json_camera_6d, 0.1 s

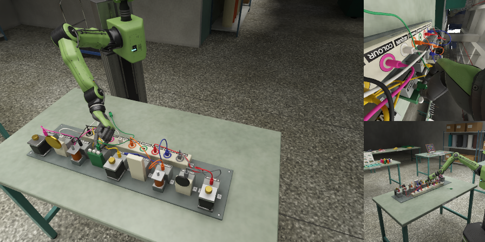R -347 100 942, -31 93 -18, 93 26 -25, 4, tips 13 33 124, 16 59 125, 7 45 63, -11 44 56. Base. Camera 796, -1 -75 -66
{"arm": {"position": [-0.347, 0.100, 0.942], "rotation": [0.191, 0.246, 0.950, 0.933, 0.256, -0.253], "gripper": 0.004, "thumb": [0.013, 0.033, 0.124], "index": [0.016, 0.059, 0.125], "middle": [0.007, 0.045, 0.063], "ring": [-0.011, 0.044, 0.056]}, "base": [0.000, 0.000, 0.000]}

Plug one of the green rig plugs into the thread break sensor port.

{"arm": {"position": [-0.351, 0.107, 0.951], "rotation": [0.188, 0.240, 0.952, 0.930, 0.269, -0.252], "gripper": 0.000, "thumb": [0.018, 0.049, 0.119], "index": [0.019, 0.041, 0.118], "middle": [0.007, 0.045, 0.063], "ring": [-0.011, 0.044, 0.056]}, "base": [0.000, 0.000, 0.000]}
